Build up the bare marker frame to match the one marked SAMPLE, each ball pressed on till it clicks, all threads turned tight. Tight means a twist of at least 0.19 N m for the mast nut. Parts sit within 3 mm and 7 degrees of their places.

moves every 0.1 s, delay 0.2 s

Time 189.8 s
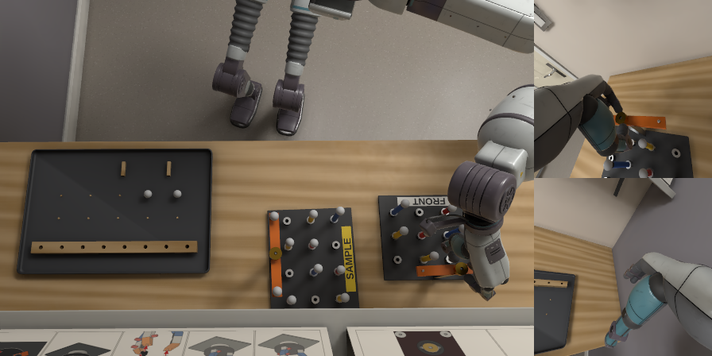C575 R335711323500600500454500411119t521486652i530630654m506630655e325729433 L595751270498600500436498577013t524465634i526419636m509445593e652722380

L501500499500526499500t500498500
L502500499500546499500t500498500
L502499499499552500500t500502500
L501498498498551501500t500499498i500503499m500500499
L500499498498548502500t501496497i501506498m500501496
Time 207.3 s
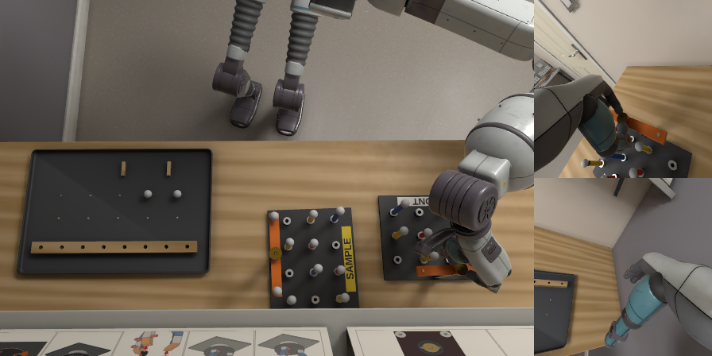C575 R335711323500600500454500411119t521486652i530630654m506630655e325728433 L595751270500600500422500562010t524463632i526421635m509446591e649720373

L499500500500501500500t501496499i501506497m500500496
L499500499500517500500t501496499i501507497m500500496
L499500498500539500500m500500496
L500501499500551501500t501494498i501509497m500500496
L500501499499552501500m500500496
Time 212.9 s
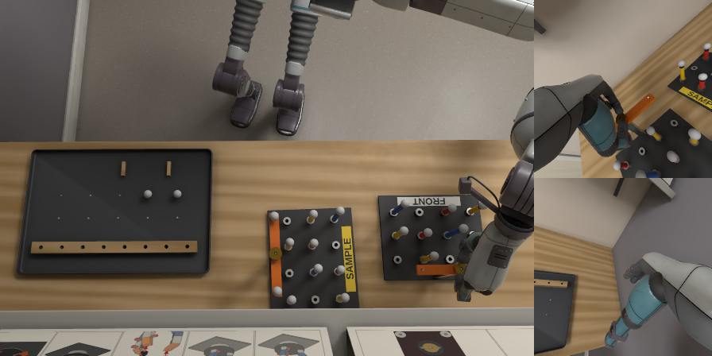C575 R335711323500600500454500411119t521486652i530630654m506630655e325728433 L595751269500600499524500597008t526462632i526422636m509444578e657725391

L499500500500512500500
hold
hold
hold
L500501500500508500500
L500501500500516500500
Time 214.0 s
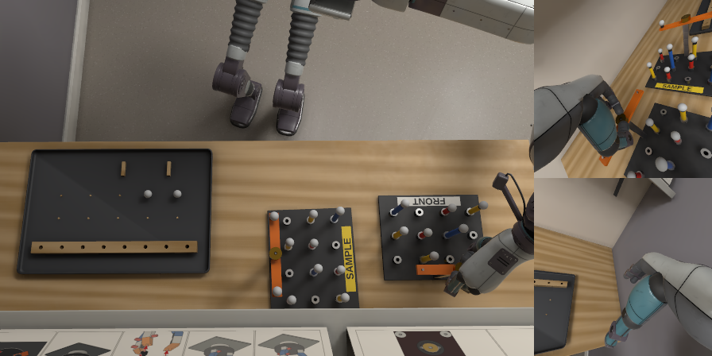C575 R335711323500600500454500411119t521486652i530630654m506630655e325728433 L595751269500600500564500577008t527462632i526423636m509444578e656725388

hold
L500501500499508500500
L500501500499516500500
L500501500500520500500
L500501499500520501500
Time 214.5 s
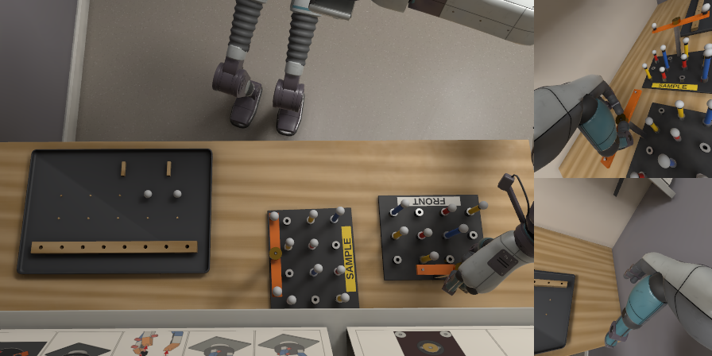C575 R335711323500600500454500411119t521486652i530630654m506630655e325728433 L595751269500600500569500572008t527462633i526423635m509444578e655724387

L500501500500513501500
hold
L500501500
hold
L500501500499503500500
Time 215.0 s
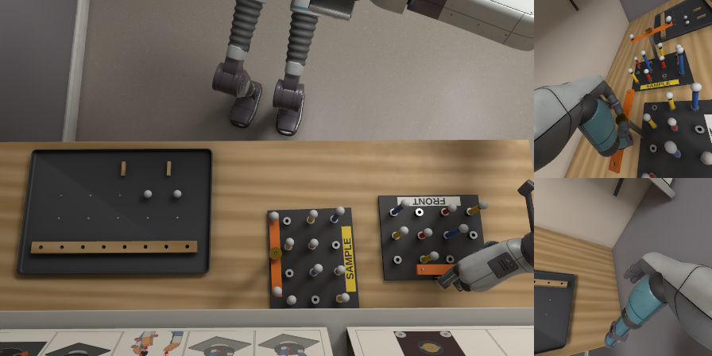C575 R335711323500600500454500411119t521486652i530630654m506630655e325728433 L594751269500600500584500554008t527462633i526423635m509444578e654724383

L500501500499509500500
L500501499500516500500
L501501499500520500500
L501501499500519500500
L501502499500513500500t495484492
hold
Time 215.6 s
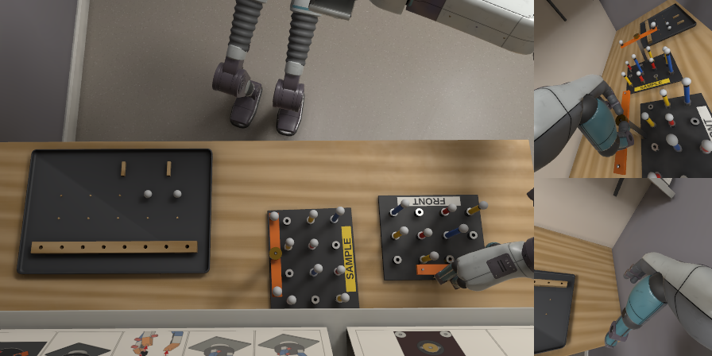C575 R335711323500600500454500411119t521486652i530630654m506630655e325728433 L594751269500600500593500538008t528462633i526423635m509444578e652723379

hold
hold
Lt497488495i503513493
Lt498496498i501505498
Lt500501500i500499500
hold
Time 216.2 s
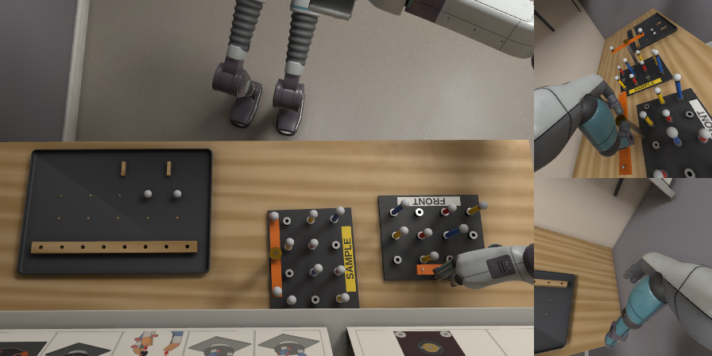C575 R335711323500600500454500411119t521486652i530630654m506630655e325728433 L594751269500600500596500528008t529462633i526423635m509444578e651723377

Li500499500
Lt500502500i500499500
Lt500504500i499497500
Lt498507502i499493500m500501504
Lt497504500m500501507
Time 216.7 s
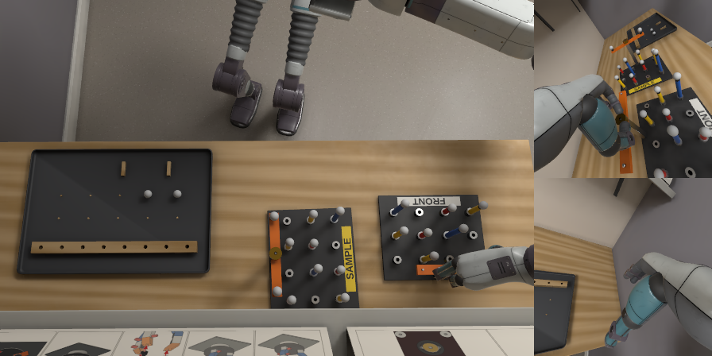C575 R335711323500600500454500411119t521486652i530630654m506630655e325728433 L594751269500600500596500527011t529464633i526421636m509444578e651723376

Lt496501500i499497500m500499509
Lm500500508
Lt498499500i500501500m500500507
L500498500
L500490500m500500503
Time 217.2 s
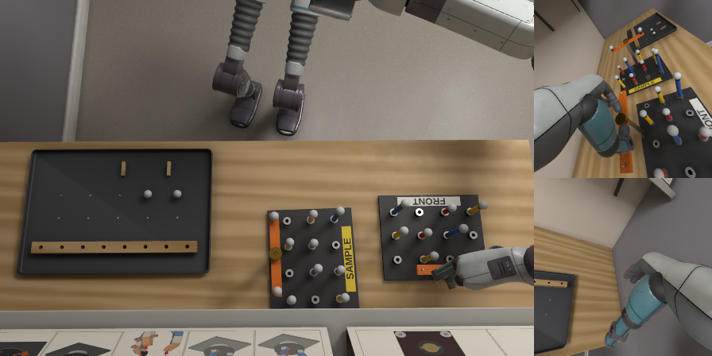C575 R335711323500600500454500411119t521486652i530630654m506630655e325728433 L594752269500600500596500527018t525468633i525415636m509445588e651723376

L500481500
L500474500e496492496
L499473500
L499481500
hold
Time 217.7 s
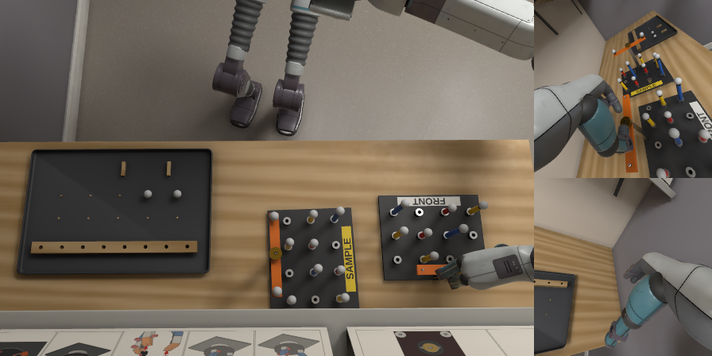C575 R335711323500600500454500411119t521486652i530630654m506630655e325728433 L595745269500600500596500527017t525468634i525416636m509445593e650721375

L501500499
hold
hold
hold
Lt500501501i500498502
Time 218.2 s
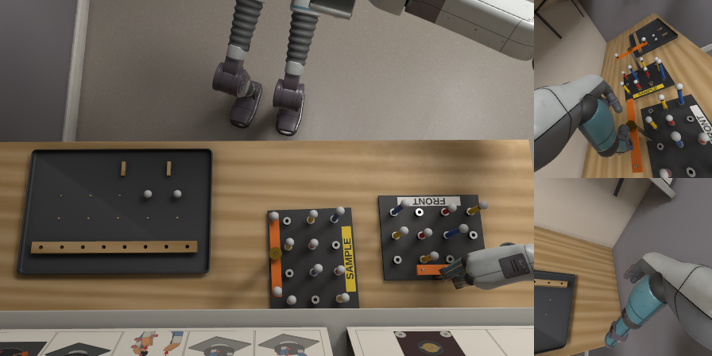C575 R335711323500600500454500411119t521486652i530630654m506630655e325728433 L594740268500600500596500527017t525468633i525416636m509445593e649720374

Lt500508510i498489512
Lt500524518i496473518
Lt501537517i497465514
Lt499532509i499470504
Lt497521501i500486500
Lt497509498i500493498
